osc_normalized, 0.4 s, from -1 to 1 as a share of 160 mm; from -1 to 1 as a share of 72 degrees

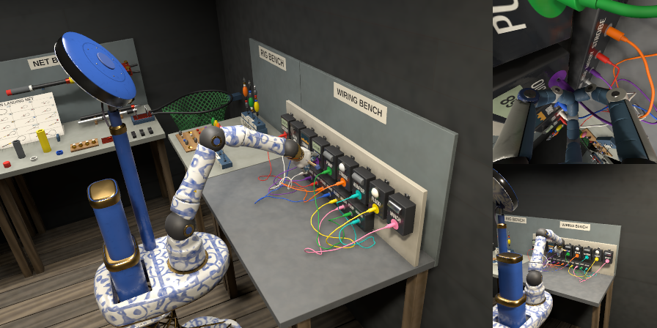R 695 177 985, 59 47 -66, -81 33 -48, 1, tips 0 -8 130, 8 2 134, -9 1 134. Base. Camera -95 -1289 1930, 28 83 -49, 92 -37 -10

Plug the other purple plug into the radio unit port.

[0.050, 0.003, -0.001, 0.000, 0.000, 0.000, 0.95, 0.000, 0.023, -0.018, -0.027, -0.018, -0.035, 0.031, -0.015, -0.034, 0.000, 0.000, 0.000]
